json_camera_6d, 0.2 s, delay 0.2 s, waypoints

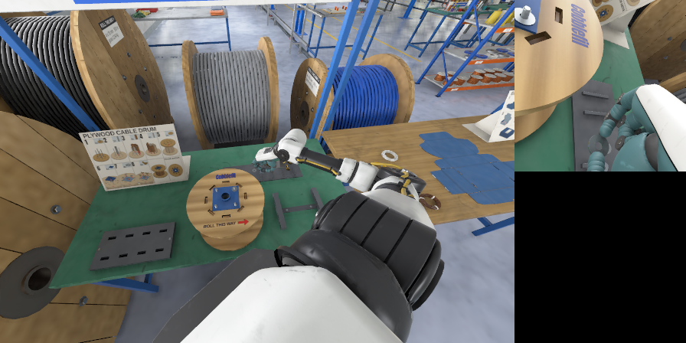R 29 -5 777, 0 62 78, -93 -28 22, 9, tips 18 30 107, 18 63 108, 6 45 66, -10 42 59, -21 41 53. Base. Head -41 51. Camera 1546, 0 -63 -78
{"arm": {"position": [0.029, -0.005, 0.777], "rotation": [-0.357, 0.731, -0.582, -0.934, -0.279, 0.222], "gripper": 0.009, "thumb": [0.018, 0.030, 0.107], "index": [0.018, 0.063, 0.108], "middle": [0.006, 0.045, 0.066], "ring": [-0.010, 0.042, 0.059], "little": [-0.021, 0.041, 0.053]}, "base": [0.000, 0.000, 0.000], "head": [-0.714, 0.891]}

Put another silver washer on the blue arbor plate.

{"arm": {"position": [-0.028, 0.028, 0.697], "rotation": [-0.063, 0.775, -0.629, -0.998, -0.052, 0.036], "gripper": 0.000, "thumb": [0.018, 0.033, 0.105], "index": [0.019, 0.060, 0.107], "middle": [0.006, 0.044, 0.066], "ring": [-0.010, 0.043, 0.058], "little": [-0.021, 0.041, 0.052]}, "base": [0.000, 0.000, -0.001], "head": [-0.707, 0.889]}
